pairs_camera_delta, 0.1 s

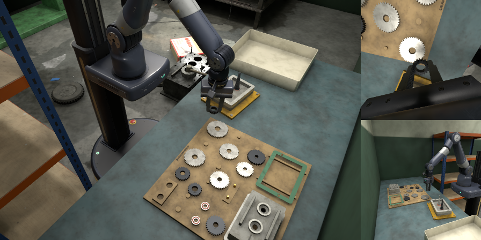R 128 -45 999, 0 68 73, -100 -5 4, 34. Base. Camera 811, 0 -68 -73

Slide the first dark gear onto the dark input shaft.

position x=+28 y=-44 z=+18 rotation rx=+0.6 ry=+0.3 rz=+0.4 grip=-34 | base forward=+0 left=+0 turn_left=+0.0
